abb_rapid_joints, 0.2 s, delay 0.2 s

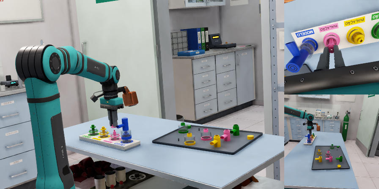R joints -22 -7 114 0 73 27, 534 192 96, 0 0 -100, 8 100 0, 13. Camera -708 -1081 530, 74 65 -17, 64 -76 -8
MoveAbsJ [-22.2,-7.2,114.0,-0.2,73.2,27.0], vmax, fine, tool0;
g_MoveTo 12.8;

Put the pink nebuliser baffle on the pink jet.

MoveAbsJ [-22.1,-6.9,114.6,-0.2,72.3,26.9], vmax, fine, tool0;
g_MoveTo 8.9;
